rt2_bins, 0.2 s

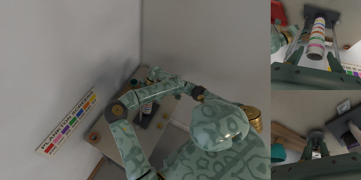R 614 -81 38, 0 53 -85, -100 0 -1, 21. L 479 -49 254, 48 20 -86, -39 92 -1, 72. Base. Camera 116 291 1051, 46 -30 -83, -57 -82 -1

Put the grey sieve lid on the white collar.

0 129 128 149 128 128 128 220 100 119 129 127 133 109 89 128 128 128
